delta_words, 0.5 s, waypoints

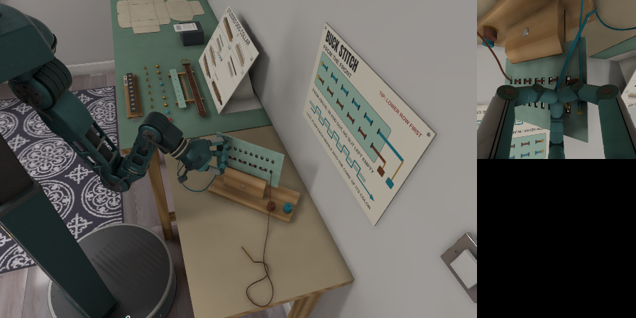R -6 726 676, 71 51 48, -28 -43 86, 0, tips 0 -7 136, 9 5 136, -7 4 136. Base. Camera 889, 3 74 67, 100 -4 0

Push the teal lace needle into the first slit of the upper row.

R right 1 down 13 near 8 tipaway 0 close 1t500502498i495497497m502499498 B500500501
